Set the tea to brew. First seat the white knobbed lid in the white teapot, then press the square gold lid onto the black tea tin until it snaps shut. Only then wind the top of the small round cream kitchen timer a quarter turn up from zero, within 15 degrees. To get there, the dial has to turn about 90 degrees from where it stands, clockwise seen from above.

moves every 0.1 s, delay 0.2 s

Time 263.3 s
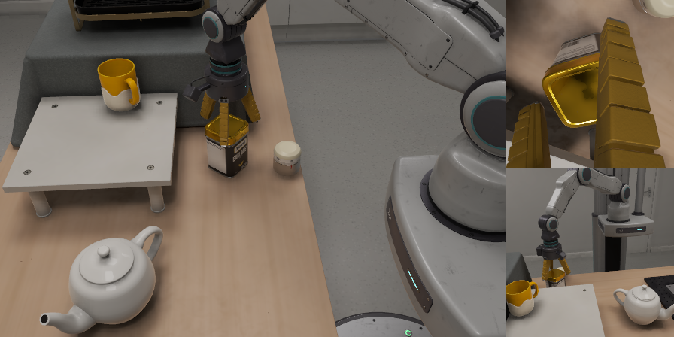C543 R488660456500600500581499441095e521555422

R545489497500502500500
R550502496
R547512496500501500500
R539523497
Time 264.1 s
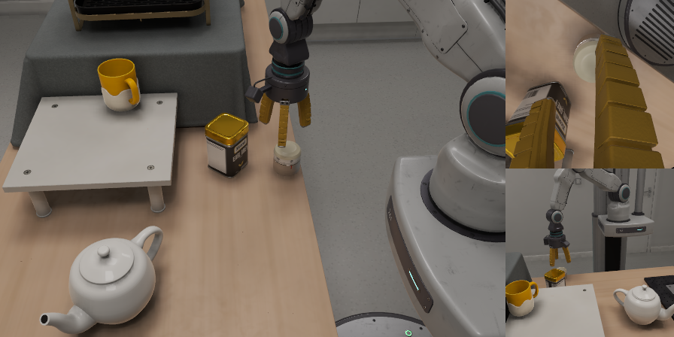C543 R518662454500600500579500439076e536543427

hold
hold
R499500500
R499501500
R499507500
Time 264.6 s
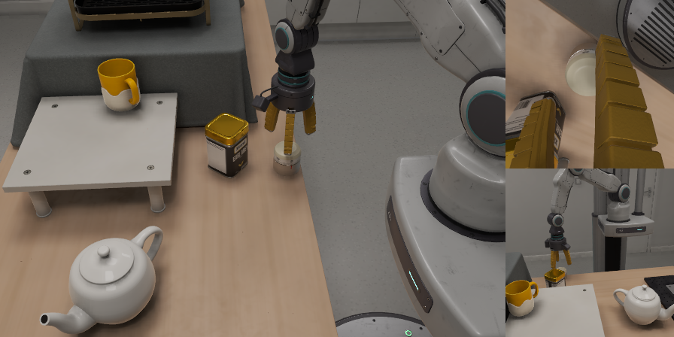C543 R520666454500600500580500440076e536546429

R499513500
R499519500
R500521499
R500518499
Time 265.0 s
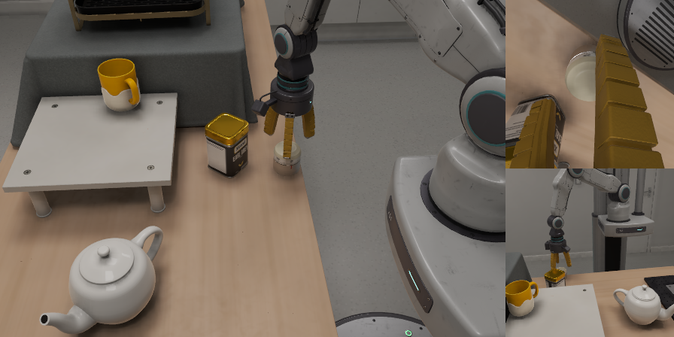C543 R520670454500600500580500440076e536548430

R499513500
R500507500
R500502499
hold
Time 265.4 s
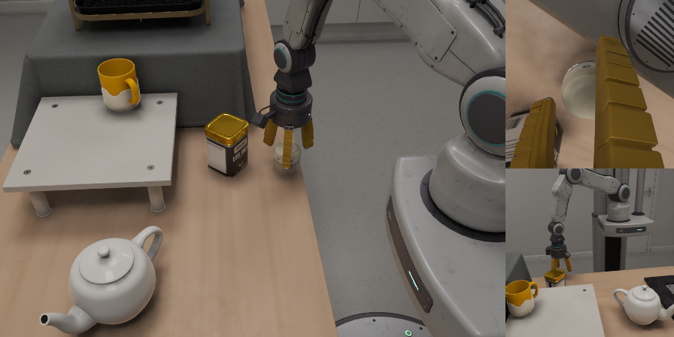C543 R520677454500600500580500440076e534555432

R499500499500500500468
hold
R500500500
hold
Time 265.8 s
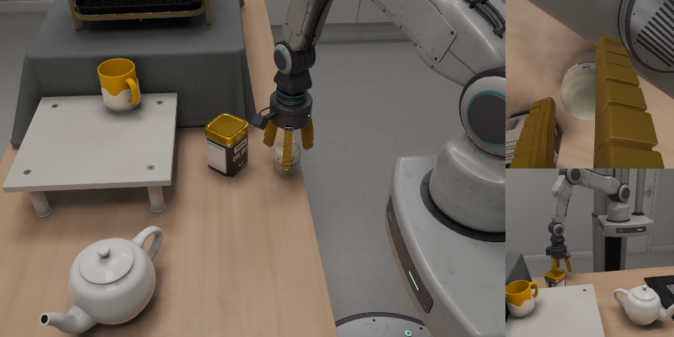C543 R520677454500600500580500440076e534555432

hold
hold
hold
hold
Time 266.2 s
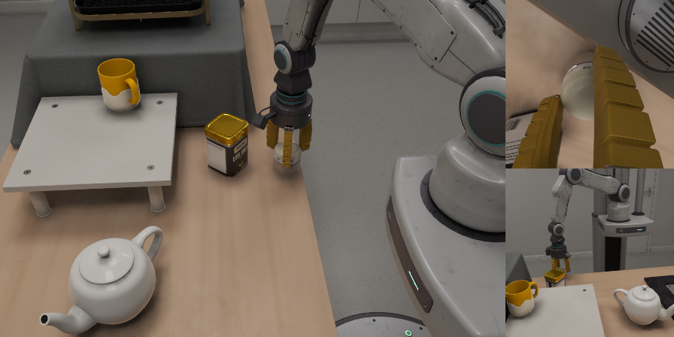C543 R520677454500600500580500440060e534555432

hold
hold
R500502499
R500504499500502500500
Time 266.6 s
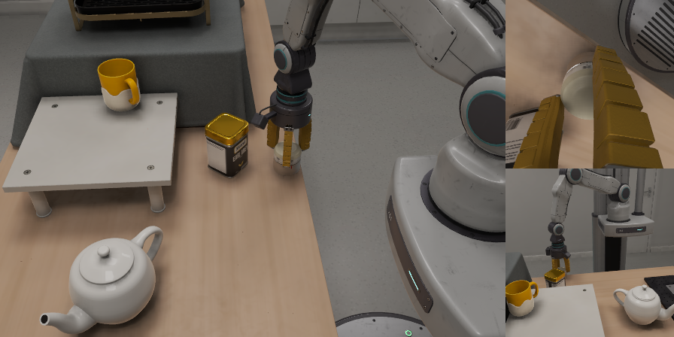C543 R520677454500600500580500440058e534555432

R500504499500513500500
R500504499500526500500
R500504499500538500500
R500504499500547500500
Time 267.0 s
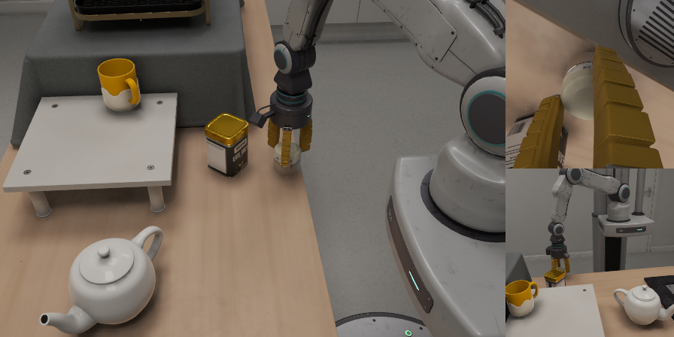C543 R520677454500600500572500430059e534555432

R500504499500551500500
R500504499500552500500
R499504499500552500500
R499504499500551500500
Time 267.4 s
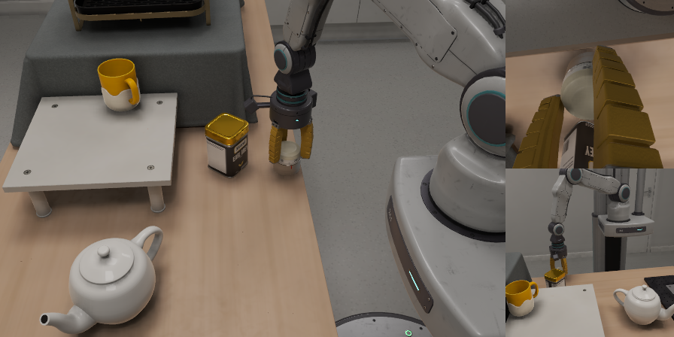C543 R520677454500600500512500401059e534555432

R500504499500544500500
R500504499500534500500
R500504499500520500500
hold
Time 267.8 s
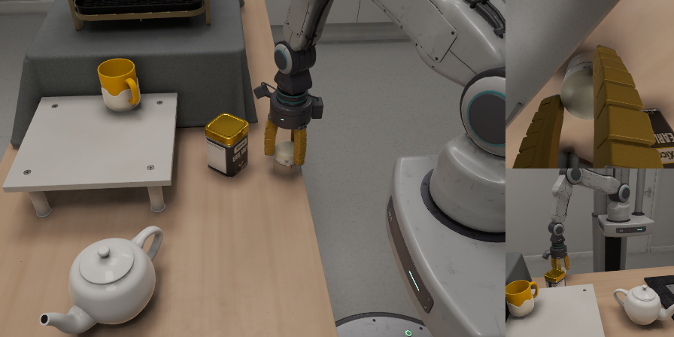C543 R520677454500600500448500415059e534555432

hold
hold
R499504499500500500519
hold
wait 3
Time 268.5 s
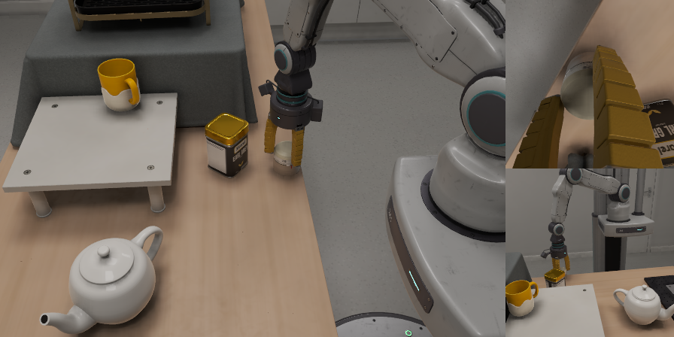C543 R520677454500600500438500421059e534555432

hold
R500499500
hold
R500494500
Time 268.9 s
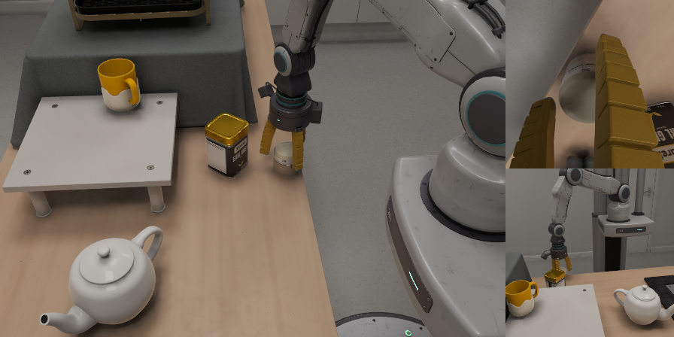C543 R520678454500600500438500421077e534556432

R500485500
R500474499502500501500
R500463498505500503500
R501459498509500506500
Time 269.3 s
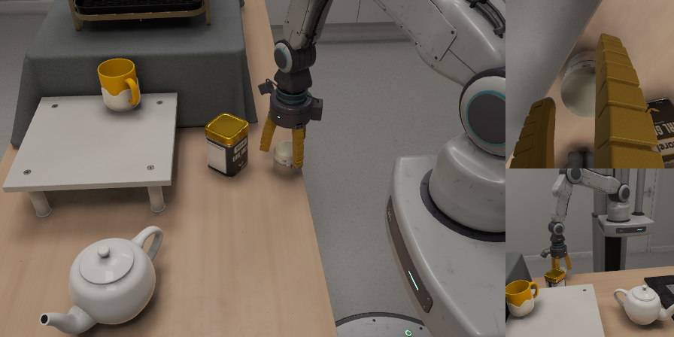C543 R520675454500600500438500421077e535553432

R501463497513500508500
R502469497515500510500
R501471497516500510500
R501472497515500510500
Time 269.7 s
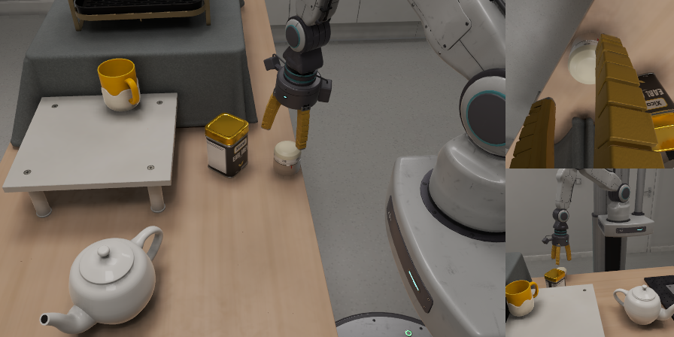C543 R521659454492599513438505422077e539537425

R501473497514500509500
R501478498512500507500
R500484499508500505500
R499490499505500503500
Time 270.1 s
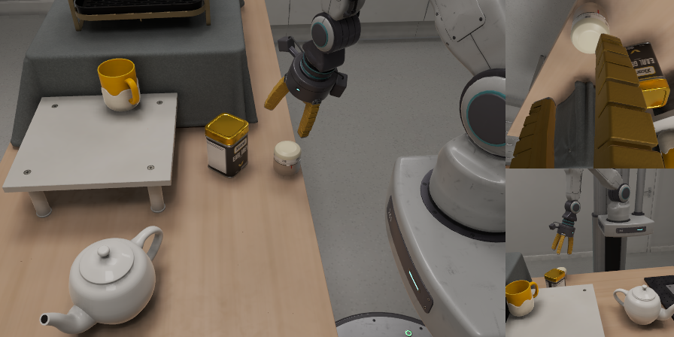C543 R521647452478591534437513424077e543527419

hold
hold
hold
hold
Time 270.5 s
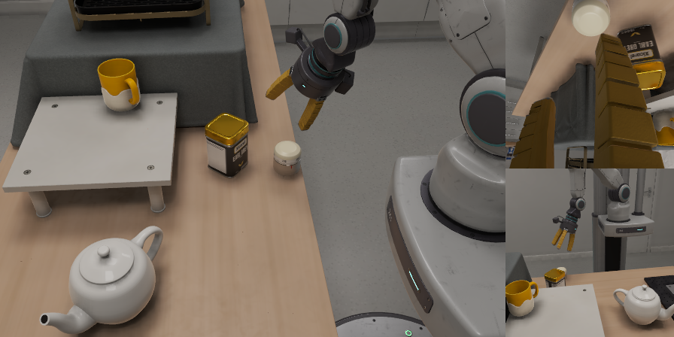C543 R522642452473587542436516425077e544524417

hold
R499501500
hold
R499501500
hold
R500500500
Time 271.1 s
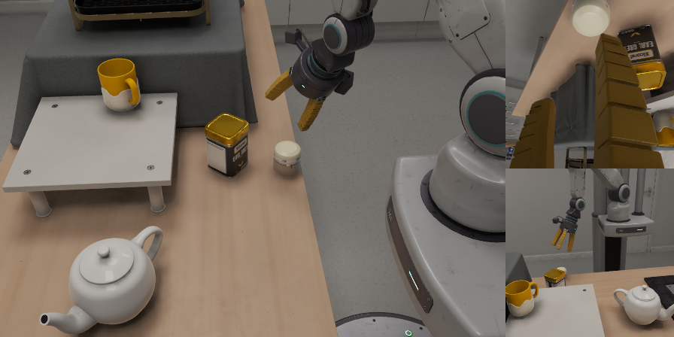C543 R521643452473587542436516425077e544525417

R500500500
hold
hold
hold
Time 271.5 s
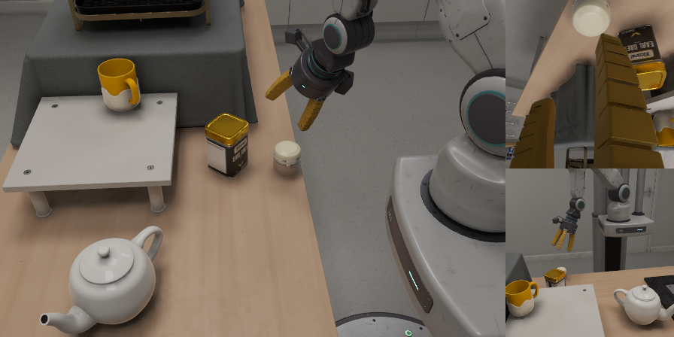C543 R521643452473587542436516425077e544525417

hold
hold
hold
hold
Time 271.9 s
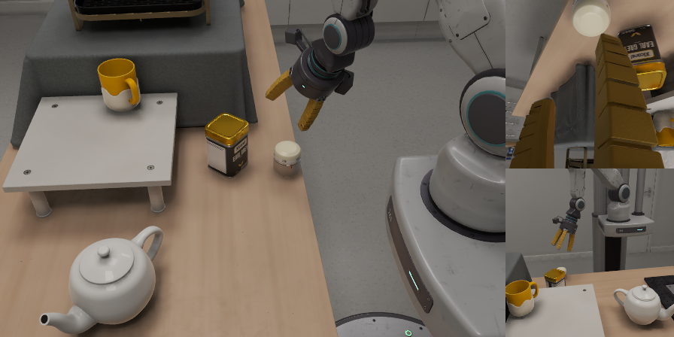C543 R521643452473587542436516425077e544525417

done
